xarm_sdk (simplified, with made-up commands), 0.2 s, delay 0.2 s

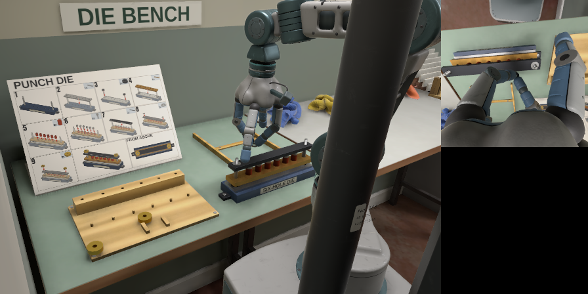R 403 1 140, 1 1 -100, 65 76 1, 1, tips 0 -9 157, 102 0 153, 0 11 157, -103 0 154. Base. Camera -296 411 514, 81 -37 -44, -40 -92 4
arm.set_servo_cartesian([402.7, 0.9, 140.4, 179.4, -0.1, 139.8])
arm.set_gripper_position(4)
arm.move_thumb(0.0, -9.1, 157.2)
arm.move_index(102.5, 0.0, 153.3)
arm.move_middle(0.0, 10.6, 157.2)
arm.move_ring(-102.7, 0.0, 153.7)
base.move(0.0, 0.0, 0.0)

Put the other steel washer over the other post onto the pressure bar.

arm.set_servo_cartesian([420.5, -119.3, 145.8, 179.9, 0.1, 142.6])
arm.set_gripper_position(0)
arm.move_thumb(0.0, -4.5, 154.4)
arm.move_index(102.1, 0.0, 153.5)
arm.move_middle(0.0, 2.6, 153.0)
arm.move_ring(-102.9, 0.0, 153.2)
